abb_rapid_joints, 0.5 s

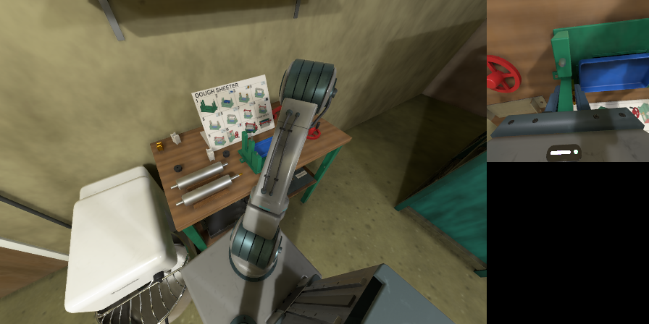R joints 63 34 1 91 13 48 -62, 365 -498 89, 23 -4 -97, 15 99 -1, 25. Torso joints 478. Base. Head -38 50. Camera -16 102 635, 51 -40 -76, -62 -78 0
MoveAbsJ [62.9,33.5,0.8,91.1,13.4,47.8,-62.2], vmax, fine, tool0;
g_MoveTo 25.1;
Set_torso [477.6];
Set_base [0.0,0.0,0.0];
Set_head [-38.3,49.7];

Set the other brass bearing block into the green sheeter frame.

MoveAbsJ [62.9,33.3,0.8,90.8,13.4,48.3,-62.0], vmax, fine, tool0;
g_MoveTo 38.1;
